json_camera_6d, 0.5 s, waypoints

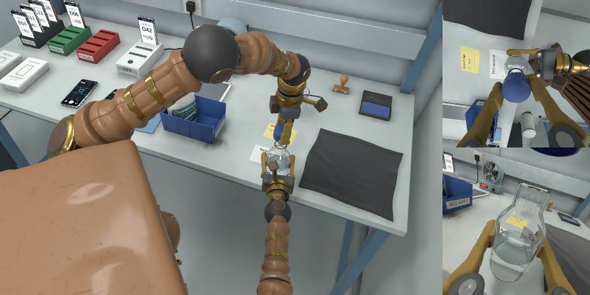R 174 36 1056, 13 -65 75, 99 9 -9, 69. L 170 -43 953, 0 66 75, 5 75 -66, 44. Camera 892, 0 -66 -75
{"right": {"position": [0.174, 0.036, 1.056], "rotation": [0.011, -0.756, -0.654, 0.992, 0.091, -0.088], "gripper": 0.069}, "left": {"position": [0.170, -0.043, 0.953], "rotation": [0.999, -0.041, 0.032, 0.052, 0.749, -0.660], "gripper": 0.044}}

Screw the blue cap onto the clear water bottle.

{"right": {"position": [0.174, 0.036, 1.056], "rotation": [0.011, -0.756, -0.654, 0.992, 0.091, -0.089], "gripper": 0.059}, "left": {"position": [0.171, -0.034, 0.964], "rotation": [0.999, -0.043, 0.026, 0.049, 0.751, -0.659], "gripper": 0.035}}
